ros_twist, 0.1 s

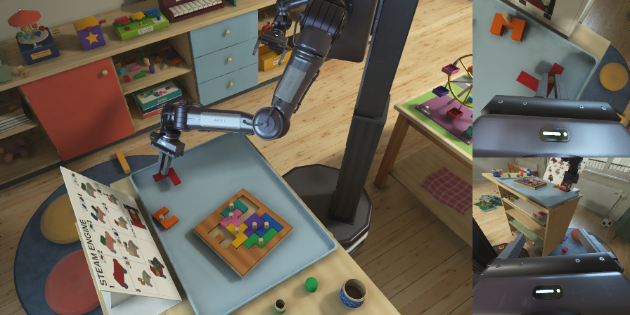R 361 -206 127, 4 95 -30, 97 3 23, 110. L 523 479 58, 12 50 -86, 97 -23 0, 12. Base. Camera -67 1155 1036, 28 -61 -74, -93 -36 -5

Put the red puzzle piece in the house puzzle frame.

right_twist: {linear: {x: 0.000, y: 0.000, z: 0.000}, angular: {x: 0.00, y: 0.00, z: 0.00}}
right_gripper: {position: 0.110}
left_twist: {linear: {x: -0.103, y: 0.005, z: 0.131}, angular: {x: 0.00, y: 0.01, z: -0.42}}
left_gripper: {position: 0.000}
cmd_vel: {linear: {x: 0.000, y: 0.000}, angular: {z: 0.00}}
